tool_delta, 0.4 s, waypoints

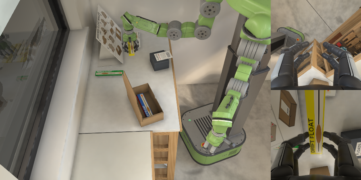R -126 1187 1379, -1 100 0, 100 1 8, 34, tips 18 -24 146, 18 26 146, -18 26 146, -18 -24 146. L 295 1179 592, 0 100 0, -73 0 -69, 37, tips 18 26 147, 18 -26 147, -18 -26 147, -18 26 147. Base. Camera 1302, -6 76 64, 100 8 0

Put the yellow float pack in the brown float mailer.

R353517501500499491486t500511496i500484495m500484495r500515496 L500500500500500500501t500500500i500500500m500500500r500500500 B500500500
